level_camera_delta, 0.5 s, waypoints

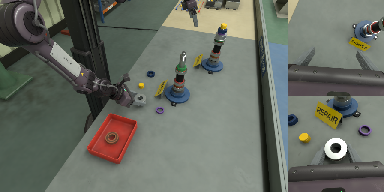R -29 639 614, 70 64 31, 41 0 -91, 54. L 274 456 1053, 34 94 1, 2 0 -100, 110. Base. Camera 1477, -1 71 70, 100 1 0

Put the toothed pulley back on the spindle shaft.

R530431508500500500490 L500500501500501501500 B501500501
